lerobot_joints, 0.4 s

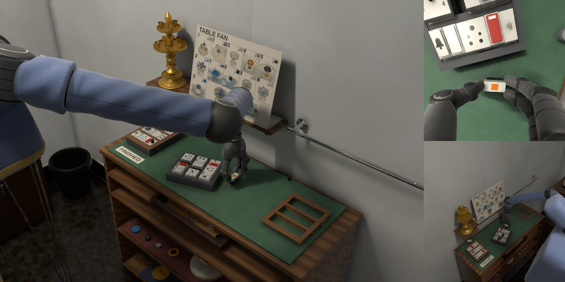R joints 67 47 -90 80 -69 -13 120, 795 -404 50, 2 0 -100, 100 1 2, 38, tips 0 -31 176, 15 30 178, -15 30 178. Torso joints 917. Base. Camera -388 -1335 1238, 62 55 -56, 66 -75 -1
{"j1.pos": 66.5, "j2.pos": 47.1, "j3.pos": -89.6, "j4.pos": 80.2, "j5.pos": -69.0, "j6.pos": -13.5, "j7.pos": 119.8, "grip.pos": 25, "thumb_x.pos": 0.0, "thumb_y.pos": -30.6, "thumb_z.pos": 176.2, "index_x.pos": 15.2, "index_y.pos": 29.9, "index_z.pos": 177.7, "middle_x.pos": -15.2, "middle_y.pos": 30.4, "middle_z.pos": 177.7, "t1.pos": 917.2, "forward.pos": 0.0, "left.pos": 0.0, "turn_left.pos": 0.0}

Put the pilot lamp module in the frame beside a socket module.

{"j1.pos": 67.1, "j2.pos": 47.4, "j3.pos": -89.3, "j4.pos": 81.1, "j5.pos": -70.0, "j6.pos": -13.4, "j7.pos": 119.9, "grip.pos": 15, "thumb_x.pos": 0.0, "thumb_y.pos": -14.1, "thumb_z.pos": 171.0, "index_x.pos": 15.2, "index_y.pos": 17.5, "index_z.pos": 174.8, "middle_x.pos": -15.2, "middle_y.pos": 16.4, "middle_z.pos": 173.7, "t1.pos": 917.3, "forward.pos": 0.0, "left.pos": 0.0, "turn_left.pos": 0.0}
